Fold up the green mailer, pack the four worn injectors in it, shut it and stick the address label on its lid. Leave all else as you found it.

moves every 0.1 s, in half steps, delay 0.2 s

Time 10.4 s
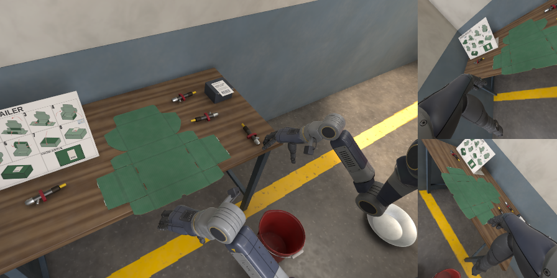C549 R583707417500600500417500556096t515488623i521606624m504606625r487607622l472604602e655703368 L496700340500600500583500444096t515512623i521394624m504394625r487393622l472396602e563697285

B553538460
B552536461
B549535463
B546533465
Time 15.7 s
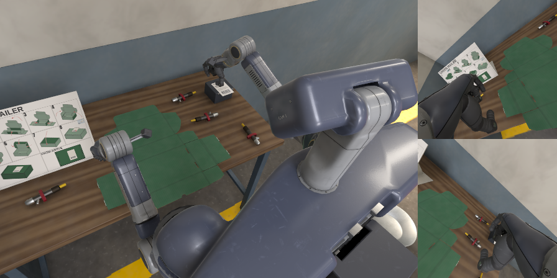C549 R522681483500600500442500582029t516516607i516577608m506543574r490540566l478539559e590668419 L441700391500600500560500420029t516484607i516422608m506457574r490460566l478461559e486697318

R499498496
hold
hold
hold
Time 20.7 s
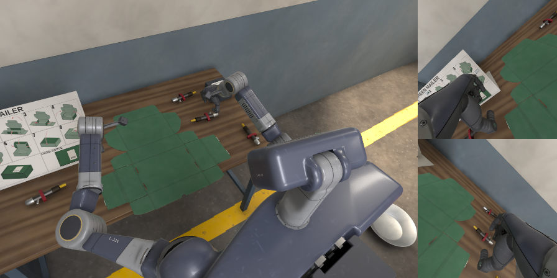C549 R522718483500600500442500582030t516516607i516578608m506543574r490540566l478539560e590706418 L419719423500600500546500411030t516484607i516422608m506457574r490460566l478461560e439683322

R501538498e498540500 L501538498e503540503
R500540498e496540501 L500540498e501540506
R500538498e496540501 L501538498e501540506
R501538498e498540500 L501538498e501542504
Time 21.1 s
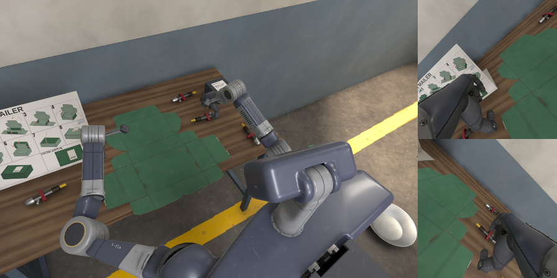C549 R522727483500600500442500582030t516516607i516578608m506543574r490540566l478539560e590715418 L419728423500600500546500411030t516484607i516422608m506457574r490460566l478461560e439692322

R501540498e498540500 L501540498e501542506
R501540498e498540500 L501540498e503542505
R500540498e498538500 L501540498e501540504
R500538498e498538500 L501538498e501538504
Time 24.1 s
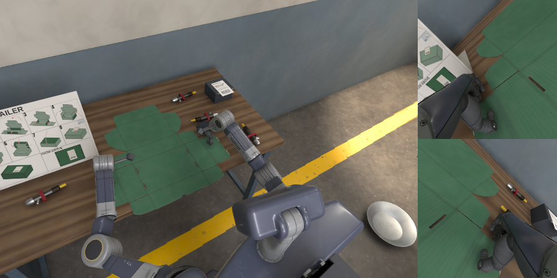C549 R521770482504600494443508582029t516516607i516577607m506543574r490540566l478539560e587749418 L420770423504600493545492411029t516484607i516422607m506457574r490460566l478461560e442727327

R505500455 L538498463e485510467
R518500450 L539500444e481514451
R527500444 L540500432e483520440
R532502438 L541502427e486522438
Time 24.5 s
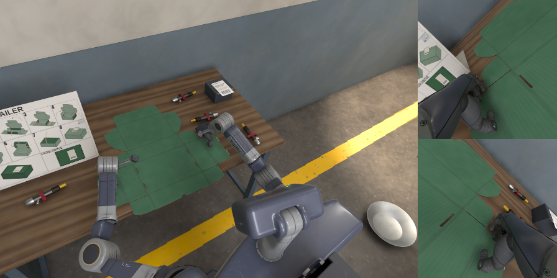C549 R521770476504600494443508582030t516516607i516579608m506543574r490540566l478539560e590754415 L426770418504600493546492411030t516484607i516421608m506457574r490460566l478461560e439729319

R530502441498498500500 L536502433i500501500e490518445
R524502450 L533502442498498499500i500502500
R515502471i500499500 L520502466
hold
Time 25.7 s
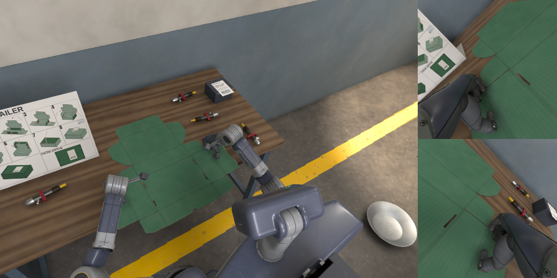C549 R529770462505600493442509581030t516516607i516577608m506543574r490540566l478539560e595760409 L436770401504600492546491412029t516484607i516423608m506457574r490460566l478461560e436734305

R499460511506486509500i500501500 L538460486504516499500i500499500
R494482516508476516500 L562480478504528501500
R490494519509472518500 L572494475504532501500e500510477
R491498521511470518500 L572498475504534501500e500510477
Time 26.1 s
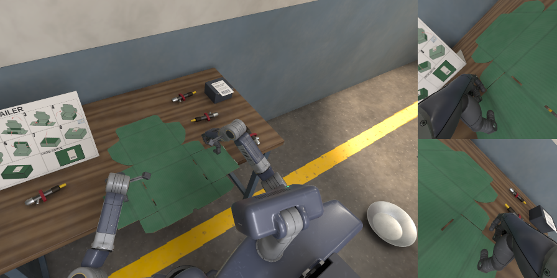C549 R527763464498600497433501574030t516516607i516578608m506543574r490540566l478539560e597758411 L444763398503600494535493407030t516484607i516422608m506457574r490460566l478461560e436733303

R489498519511470518500 L570500474506534499500e503516479
R488498518511472518500 L569500472506532499500
R488496518511472518500 L567500472506532499500
R488494518509470520500 L566500475504534499500
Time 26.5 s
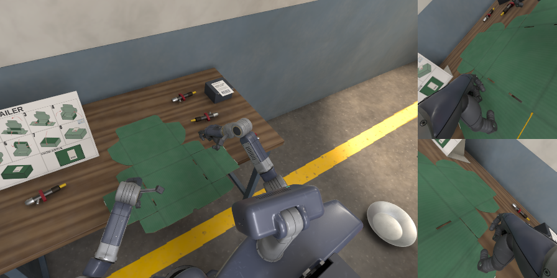C549 R524762469485599503419486557030t516516607i516578608m506543574r490540566l478539560e598760409 L459763393502600498510497401030t516484607i516422608m506457574r490460566l478461560e436736298

R488494516509470518500 L564500475504534499500
R487494514511472518500 L566500475506532499500
R485492512511472518500 L564500475506532500500e504508493
R485492512511470518500 L562500478506532499500
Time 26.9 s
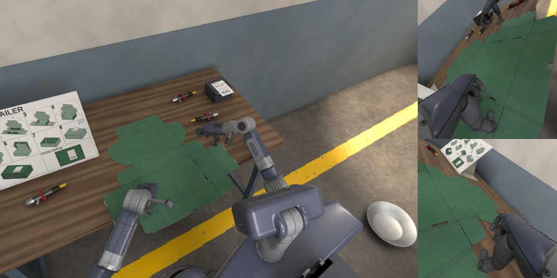C549 R520761473470595505411471535030t516516607i516578608m506543574r490540566l478539560e598759410 L474763388502600501485501401030t516484607i516422608m506457574r490460566l478461560e438740295

R487492512511470518500 L560502478504532499500
R487496512511472518500 L559506479504532499500
R483512515508482514500 L555526482504528499500
R482528517504490507500 L548544486504520499500
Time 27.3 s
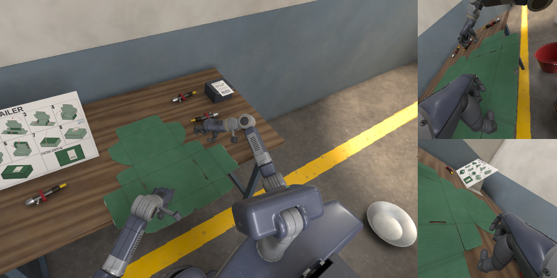C549 R516760476456590504411456513030t516516607i516578608m506543574r490540566l478539560e595757412 L487763383503600504461505408030t516484607i516422608m506457574r490460566l478461560e439742295

R488522511 L527542491502510500500
L507530496e505512488
L501526498
R499500496 L501524498
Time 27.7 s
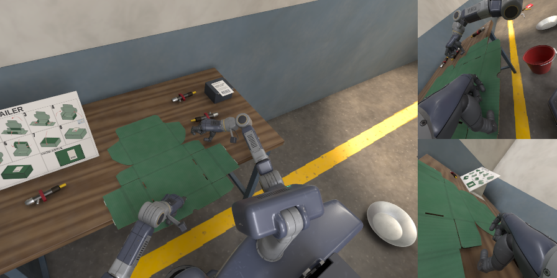C549 R513764479453588503412453508030t516516607i516578608m506543574r490540566l478539560e592756413 L494772382503600506452507413030t515484607i516422608m506457574r490460566l478461560e442747293

R484500488 L500514498
R469500477
R462498473
R464500474e493504496
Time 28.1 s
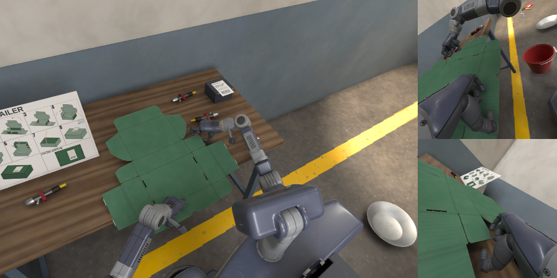C549 R510764477453588503412453508030t516516607i516578608m506543574r490540566l478539560e591757412 L494775382503600506452507412030t516484607i516422608m506457574r490460566l478461560e443749292

R480500485 Li500501500
R494498493500498502500
hold
R501498498500500500500
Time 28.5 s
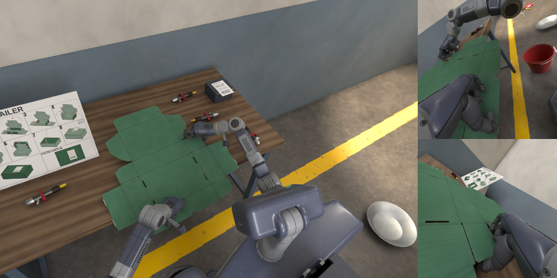C549 R505764473453588503412453507030t516516607i516578608m506543574r490540566l478539560e590758412 L494775381503600506452507412030t516484607i516422607m506457574r490460566l478461560e443749292

hold
Rt501500499
L500496498
L499470502
L497446511500498500500i499499500
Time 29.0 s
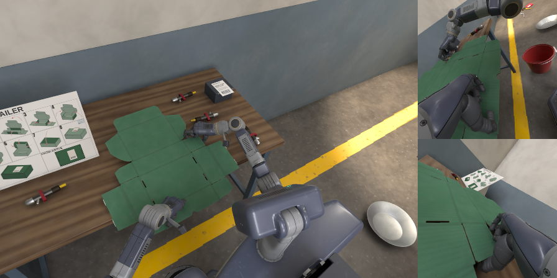C549 R505764473453588503412453507030t516516607i516578608m506543574r490540566l478539560e590758412 L494775381503600506452507412029t516484607i516423607m506457574r490460566l478461560e442749292

L484446543500490500500i500499500
L470458576499482502500
Rt499499500 L463468590497480503500e491454579
L462474592496480501500e497456575
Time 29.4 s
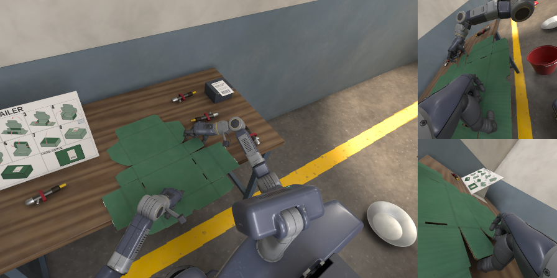C549 R505764473453588503412453507030t517516607i516578608m506543574r490540566l478539560e590758412 L490764391502600505459505409030t516484607i516422608m506457574r490460566l478461560e439742303

L458492592498480500500e507470566
L456514584497478503500e513482557
L463534563497482503500e515496542
R499494496 L472544544497486503500
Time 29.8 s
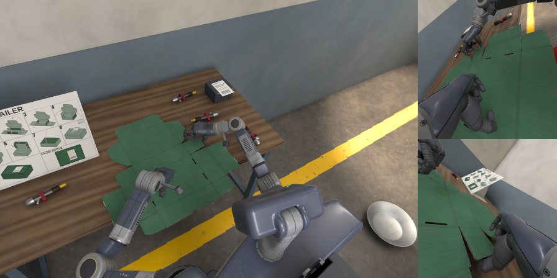C549 R505764473453588503412453507030t516515607i516578608m506543574r490540566l478539560e590758412 L480763411501600501474501404030t516484607i516422608m506457574r490460566l478461560e440734318

R488476487500492500500 L483540521
R475458475502484500500 L493528504
R460452465500478494500t500501500 L499516496
R450458459500476485500 L499514496
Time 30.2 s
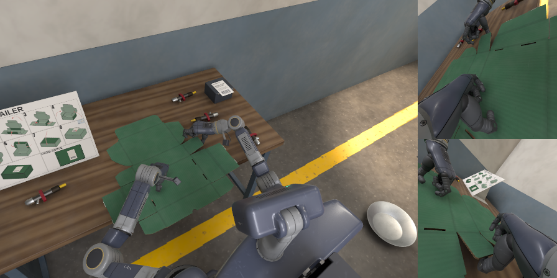C549 R503760471453588501412453502030t515515607i516578608m506543574r490540566l478539560e589755414 L477770418500600500479500402030t516484607i516422607m506457574r490460566l478461560e442736321

R442476459502476477500t501501499
R440494458504476474500
R439514456503480472500 Li500500501
R441528457505486472500
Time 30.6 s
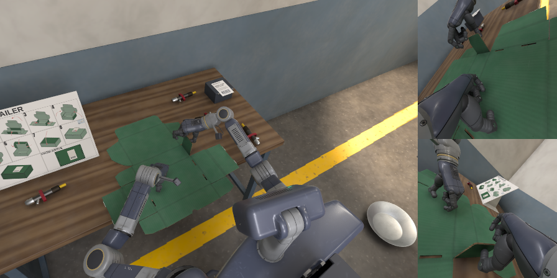C549 R491754462468594495407467484029t516516607i516578608m506543574r490540566l478539560e579744420 L477770418500600500480500402029t516484607i516422607m506457574r490460566l478461560e443736322

R450540465506494476500
R462540475504498484500e474490496
R492504492500502494500t501499500
R522460507500506502500
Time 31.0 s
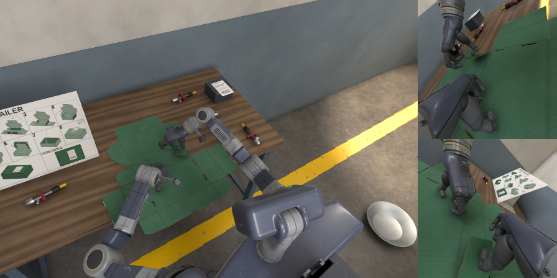C549 R481762454485599496404485477029t516517607i516578608m506543574r490540566l478539560e570739420 L476770418500600500480500402029t516484607i516422607m506457574r490460566l478461560e443736322

R545434515500510506500 Lt500501500i499500501
R554428519498514509500t500499500
R554436517498516507500
R546452511499514504500t499500500 Lt501501500i499500501
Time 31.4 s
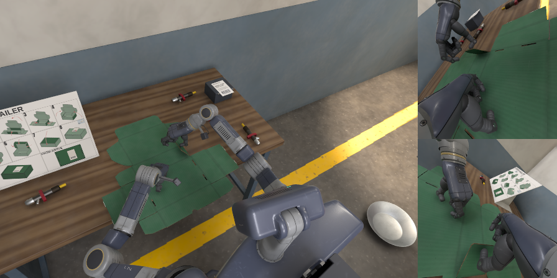C549 R489750457482598497403481484030t517516607i516578608m506543574r490540566l478539560e576738422 L477770418500600500479500402029t516484607i516422607m506457574r490460566l478461560e443736322

R528474505500508502500
hold
hold
hold
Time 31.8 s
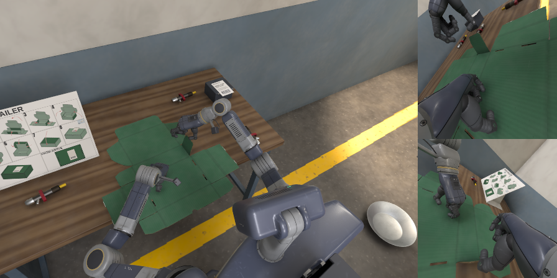C549 R495744458479598498403479491030t516516607i516578608m506543574r490540566l478539560e581739423 L477770418500600500479500402029t516484607i516422607m506457574r490460566l478461560e443736321

hold
hold
R510506477 L493486496502500500500t501502500
R524516450500500498500 L478462495506500499500
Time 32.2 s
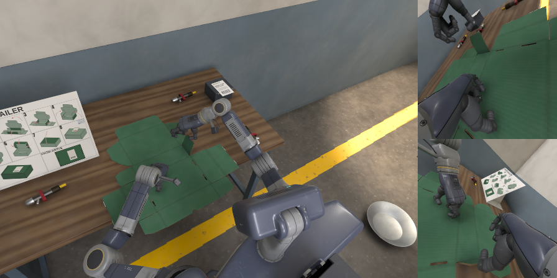C549 R495744458480598498403479491030t516516607i516578608m506543574r490540566l478539560e581739423 L476770418500600500479500402029t516484607i516422607m506457574r490460566l478461560e443736321

R536522431501500496500e538544480 L447460495515504496500t500501500
R541524419500500494500e542546477 L417478492523506494500t499499500i500500499
R542526413500500494500e538548470 L401488493527506491500
R540528413500500494500 L398490495527508491500
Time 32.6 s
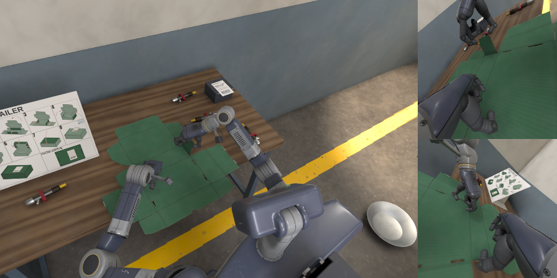C549 R502749445482598498402482491030t516516607i516578608m506543574r490540566l478539560e589748419 L465764418503599510477511403031t516485607i516422608m506457574r490460566l478461560e440737314

R542528415499500494500 L400490495527508493500
R543528417499500494500 L401490494529506493500
R543528417500498492500 L402488496529506493500e505516488
R543528417500498492500 L406490497528506495500
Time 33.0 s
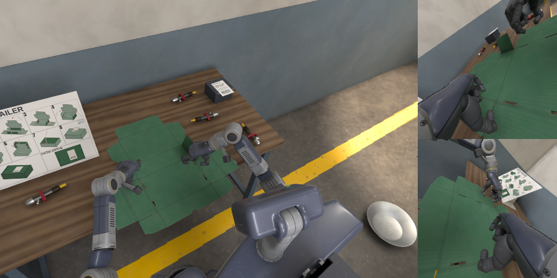C549 R511755426486599499401486491030t516516607i516578608m506543574r490540566l478539560e596760410 L443761417510595531474532409030t515484607i516422607m506457574r490460566l478461560e441744306

R542528415500500494500 L429508506520504497500
R541532417500500494500e521540447 L458526515510504498500
R531548430e520542433 L483520513
R521560445499500496500 L495506505500500502500
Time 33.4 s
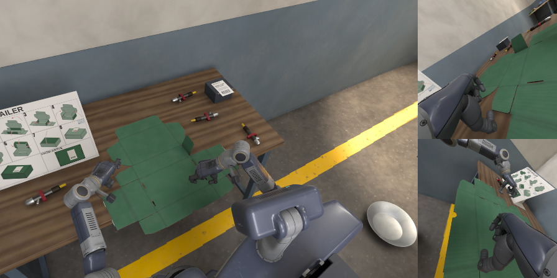C549 R521762407491600500401491491030t516516607i516578608m506543574r490540566l478539560e601769398 L427763419516588544472547416030t515484607i516422607m506457574r490460566l478461560e443746309

R510548468
R503532489
R501526498
R502524500 L504500501
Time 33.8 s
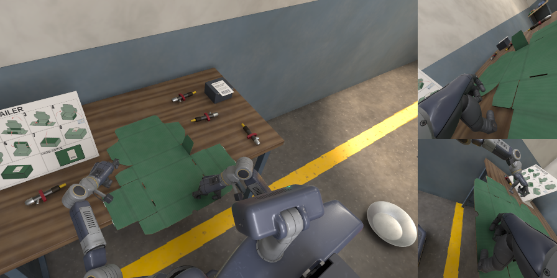C549 R524772400493600499401493491030t515516607i516578608m506543574r490540566l478539560e602777384 L426764420515588544472547416030t515484607i516422607m506457574r490460566l478461560e443745310

R502514500 L519498510
L534498518
L541500522
L539500523
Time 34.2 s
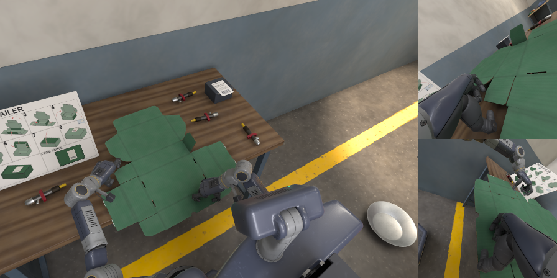C549 R524775400493600499401493491030t516516607i516578607m506543574r490540566l478539560e602778380 L430764422515588544472547416030t515484607i516422607m506457574r490460566l478461560e444746311

L524498514
Ri500499500
Lt501500500
hold
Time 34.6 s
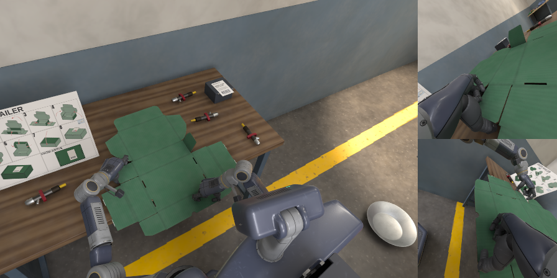C549 R524775400493600499401493491029t516516607i516578607m506543574r490540566l478539560e602778380 L435764426515589544472546416030t515484607i516422607m506457574r490460566l478461560e445747312

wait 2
R502500501i499501501
hold
Lt501500499
hold
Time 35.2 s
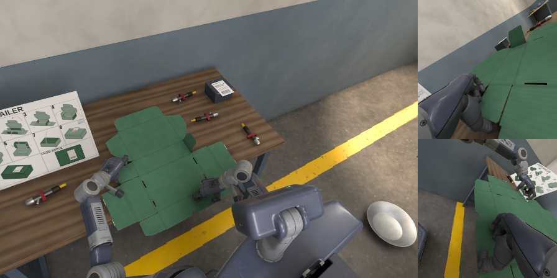C549 R524775400493600499401493491029t516516607i516577607m506543574r490540566l478539560e602778380 L435764426515588544472547416030t516484607i516422607m506457574r490460566l478461560e445747312

hold
R500474502
R494450508500498500500i499501500
R472450526500490498500i500501500
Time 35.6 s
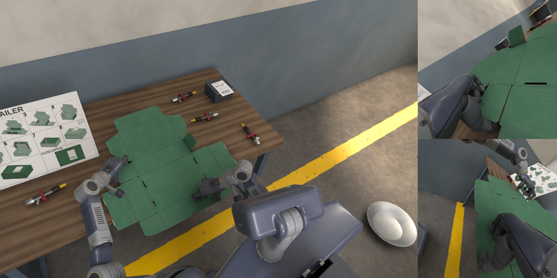C549 R524773400493600499401493491029t516516607i516578608m506543574r490540566l478539560e602777383 L435764426515588544472547416029t517484607i516422607m506457574r490460566l478461560e445747312

R446460545500482498500i500500499 Lt499501500
R432468555500480498500
R429474560501480498500
R429480560501478498500
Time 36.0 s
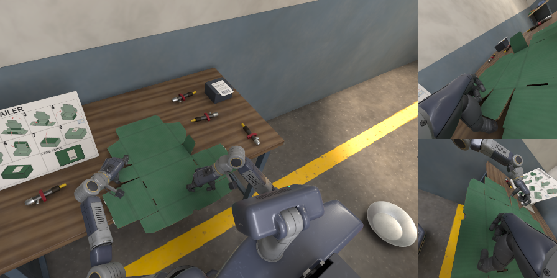C549 R513764410495600498402495480030t516516607i516578607m506543574r490540566l478539560e596765404 L435764426515589544472547416030t516484607i516422607m506457574r490460566l478461560e445747312

R431490559502476500500
R441514559501474498500
R454536553503474495500e458462523
R471542540503482497500e472476513
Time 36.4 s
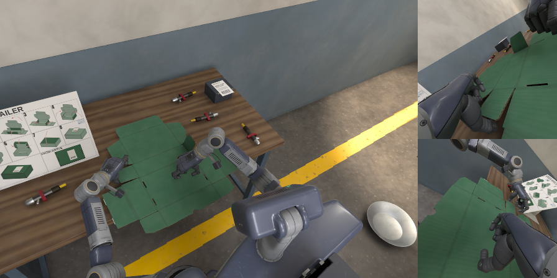C549 R498763423498600498408498462030t516516607i516578607m506543574r490540566l478539560e583752415 L435764426515588544472547416030t516484607i516422607m506457574r490460566l478461560e445747312

R486536524502488500500 L506494499
R494528510 L517474504500508500500
R500524502i500500501 L532456512500516500500
R502520500502500500500 L547452523495522503500e490452542
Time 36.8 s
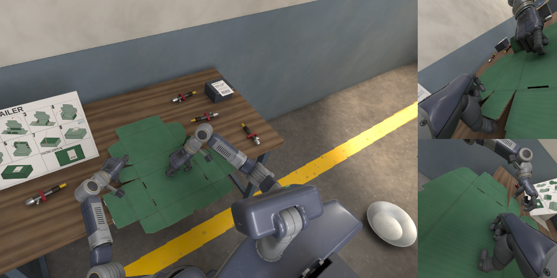C549 R493770429500600499412499452029t516516607i516578607m506543574r490540566l478539560e579749417 L436762426516588544470547417030t516484607i516422607m506457574r490460566l478461560e444746313

R502520500 L556462531487524507500
Rt500499501 L559478536480524511500
L564494539476524512500
Rt500498501 L564512539475520515500t501499499
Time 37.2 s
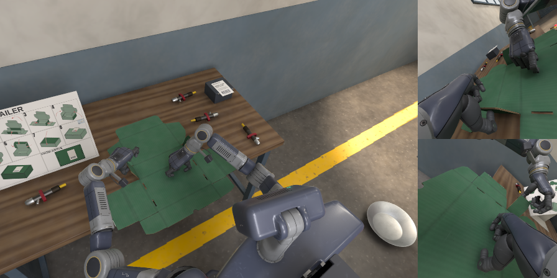C549 R493770429499600501412500452029t516517607i516578607m506543574r490540566l478539560e579749417 L448754432518593533453538420030t515484607i516422607m506457574r490460566l478461560e444735324

Rt499498501 L561528538477514516500
L552542532481506515500
L537540523486500510500
L509504504t500501500
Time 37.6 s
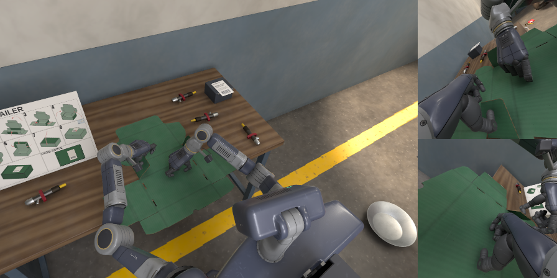C549 R493770429500600501412500452029t517517607i516578607m506543574r490540566l478539560e579749417 L461760439510598514441518421029t516483607i516422607m506457574r490460566l478461560e451727339

L483462484502496500500e479484481
Rt498497501 L467434467505490497500
Ri499500501 L460428457507486496500
L464436456507484496500
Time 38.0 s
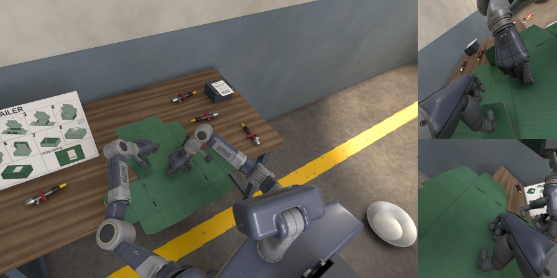C549 R493770429500600501412500452029t516516607i516578607m506543574r490540566l478539560e579749417 L459754437509599514444516419029t516484607i516422607m506457574r490460566l478461560e448724336

L472452462503486497500
L484476479501492498500
L495492495
Ri499501501
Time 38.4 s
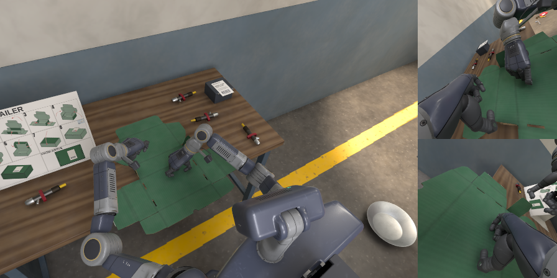C549 R493770429500600501412500452029t516516607i516577607m506543574r490540566l478539560e579749417 L452743429510598518453521414030t516484607i516422607m506457574r490460566l478461560e441724327

Ri499502501
hold
hold
hold
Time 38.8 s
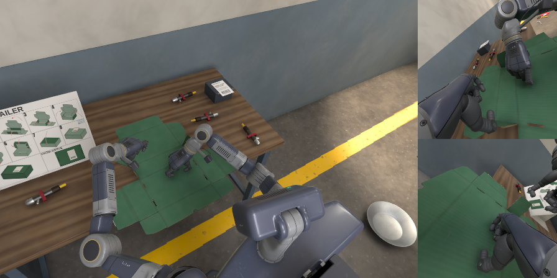C549 R493770429500600501412500452029t516516607i516577607m506543574r490540566l478539560e579749417 L452743429510598518453521414030t516484607i516422607m506457574r490460566l478461560e441724327

L500502502
hold
Ri499502501
Rt498497500 L500500500
hold
Ri499503501 Le495488497
Le490474494
Le489470490
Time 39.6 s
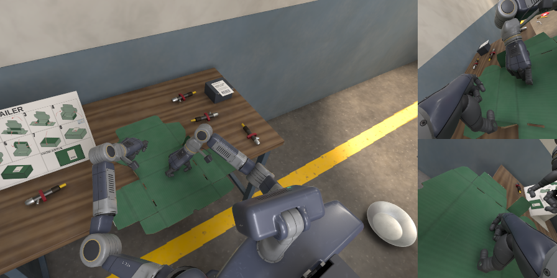C549 R493770429500600501412500452029t516516607i516577607m506543574r490540566l478539560e579749417 L452743429510598518453521414030t516484607i516422607m506457574r490460566l478461560e441723327

Le491472490
hold
hold
hold
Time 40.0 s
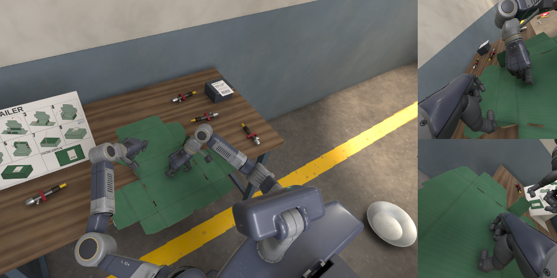C549 R493770429500600501412500452029t516516607i516578607m506543574r490540566l478539560e579749417 L452743429510598518453521414030t516484607i516422607m506457574r490460566l478461560e439717325

L517506479502496500500
L538512455504492499500e477518442
L552516437506490499500e474520424
L560520429505488497500e479524419
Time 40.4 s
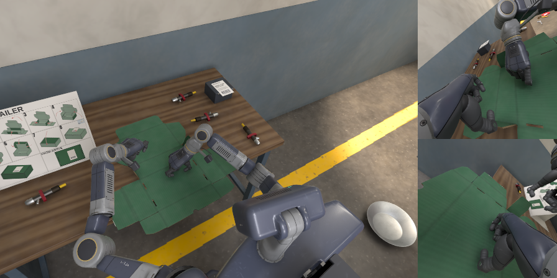C549 R493770429500600501412500452029t516516607i516578607m506543574r490540566l478539560e579749417 L455744426510598520455522414030t516484607i516422607m506457574r490460566l478461560e437720318

L566520427507488496500e486524421
Ri499503502 L568518427507490496500e491520424
L567518425507490496500e496518429
L565520425505490497500e499518434
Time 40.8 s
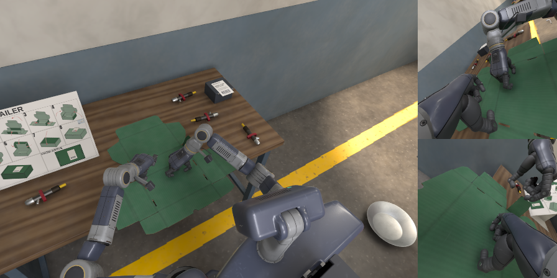C549 R493770429500600501412500452030t516516607i516578607m506543574r490540566l478539560e579749417 L468748411509596526463528411030t516484607i516422607m506457574r490460566l478461560e433724300

Rt498496501 L565520425505490497500e505522439
L565520425505488497500e510530444
L565520425505488497500
L564522428506490499500
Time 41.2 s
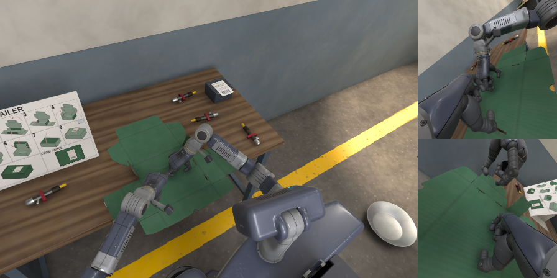C549 R493770429499600501412500452030t516516607i516578608m506543574r490540566l478539560e579749417 L483752394509594532472533410030t516484607i516422607m506457574r490460566l478461560e434730286

Ri499503501 L562536436506490499500
L558550452505492497500
L544566480
L529576507500498500500e539554492
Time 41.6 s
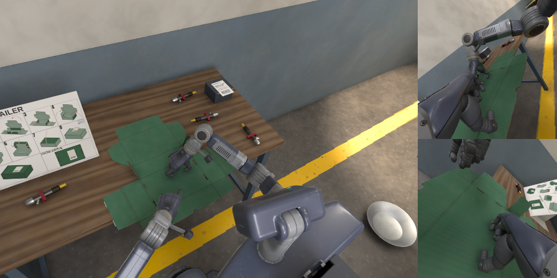C549 R493770429500600501412500452030t516516607i516578608m506543574r490540566l478539560e579749417 L497759379508592538480538410030t516484607i516422607m506457574r490460566l478461560e443746275

Rt499497500 L502554532e512524515
L480518544
L478480535497496503500
L485452522496490501500
